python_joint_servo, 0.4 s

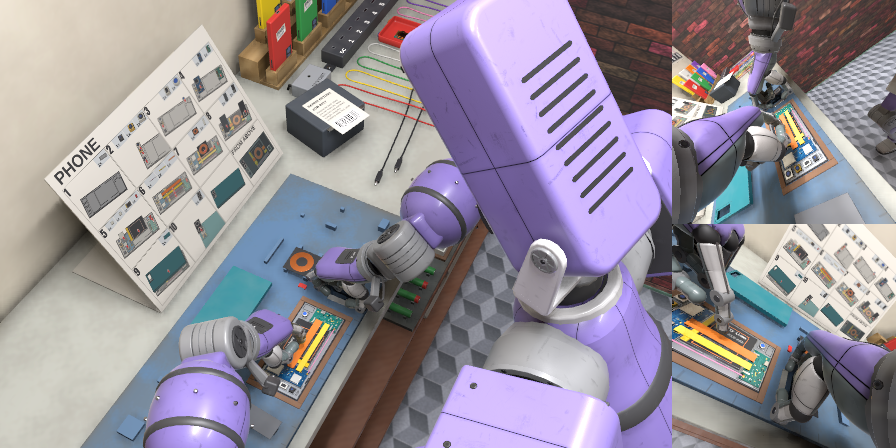R joints 73 49 -85 130 15 -85 87, 404 -121 11, 0 0 -100, 100 -7 0, 17, tips 16 23 106, 17 68 108, 7 43 72, -10 40 64. L joints 94 44 -90 107 90 -50 -34, 424 50 46, 0 4 -100, 0 100 4, 0, tips 33 -78 94, 28 -109 122, 5 -40 64, -10 -38 59. Torso joints 443. Base. Camera 86 478 1057, 30 -55 -78, -88 -47 0
right.servo_j([1.266, 0.852, -1.477, 2.272, 0.263, -1.479, 1.525])
right.gripper.move(0.017)
right.move_thumb(0.016, 0.023, 0.106)
right.move_index(0.017, 0.068, 0.108)
right.move_middle(0.007, 0.043, 0.072)
right.move_ring(-0.010, 0.040, 0.064)
left.servo_j([1.636, 0.771, -1.569, 1.859, 1.576, -0.872, -0.597])
left.gripper.move(0.000)
left.move_thumb(0.033, -0.078, 0.094)
left.move_index(0.028, -0.109, 0.122)
left.move_middle(0.005, -0.040, 0.064)
left.move_ring(-0.010, -0.038, 0.059)
torso.move(0.443)
base.move(0.000, 0.000, 0.000)

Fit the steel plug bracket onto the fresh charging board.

right.servo_j([1.284, 0.857, -1.455, 2.305, 0.296, -1.512, 1.515])
right.gripper.move(0.002)
right.move_thumb(0.017, 0.029, 0.105)
right.move_index(0.018, 0.062, 0.106)
right.move_middle(0.007, 0.043, 0.069)
right.move_ring(-0.010, 0.040, 0.060)
left.servo_j([1.639, 0.774, -1.567, 1.860, 1.581, -0.877, -0.598])
left.move_middle(0.005, -0.040, 0.063)
